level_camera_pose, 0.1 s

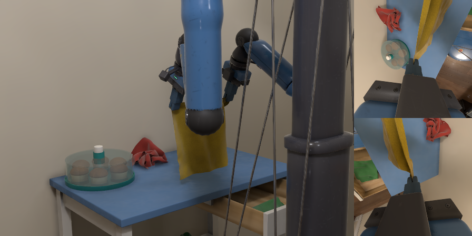R 172 300 1798, -24 90 36, -55 -43 71, 2. L -16 298 1654, -25 90 36, 54 44 -72, 2. Base. Camera 1401, -1 20 98, 100 3 0
R543575700476590536445457571002 L496575663475590536554544428002 B500500500

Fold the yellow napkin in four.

R543575700476590536445457572005 L496574663475590536555544429003
